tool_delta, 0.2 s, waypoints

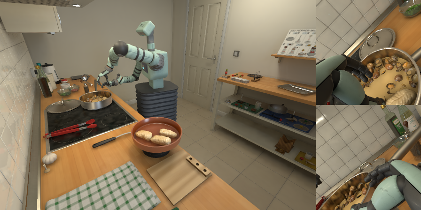R -477 434 1288, 1 10 -99, -100 0 -1, 47, tips 13 10 105, 17 69 106, 3 69 105. L -455 371 1185, -5 100 7, 85 0 53, 43, tips 12 -12 105, 18 -67 106, 4 -68 105. Base. Camera 1437, 0 44 90, 100 1 0

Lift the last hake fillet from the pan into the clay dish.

R500500500500500500501t500499500i500500500m500500500 L516505502500502502499t500499500i500500500m500499500 B500500500
